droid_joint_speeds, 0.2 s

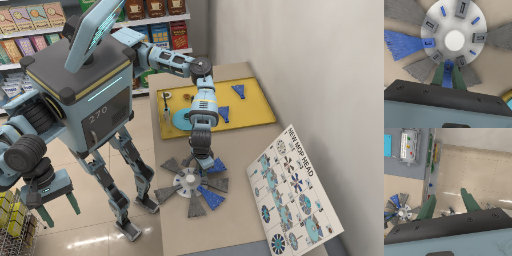R joints 135 73 -89 111 -90 104 -121, 437 -423 356, 32 -14 -94, -39 -92 0, 60. L joints 104 18 -106 78 -89 73 -55, 529 81 43, 0 0 -100, -90 43 0, 19. Torso joints 478. Base. Camera 966 -489 1073, -44 53 -73, 80 60 -5

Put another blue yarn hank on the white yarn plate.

[0.00, 0.00, 0.00, 0.00, 0.00, 0.00, 0.00, 0.45, -0.10, -0.03, -0.03, -0.08, -0.06, -0.08, 0.02, 0.90, 0.000, 0.000, 0.000, 0.00]
